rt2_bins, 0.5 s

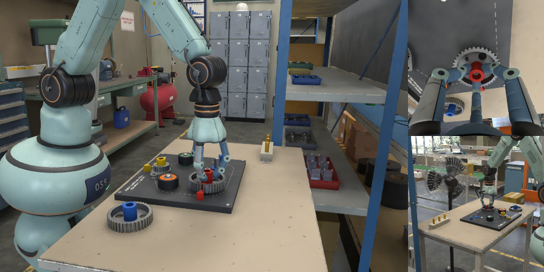R 421 -114 55, 0 1 -100, 74 -67 0, 22, tips 0 -18 146, 18 10 146, -16 10 146. Base. Camera 573 -834 359, -21 94 -27, 98 22 0

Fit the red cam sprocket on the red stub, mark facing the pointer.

0 128 128 123 128 128 128 242 128 121 132 136 133 133 121 132 134 128 128 128
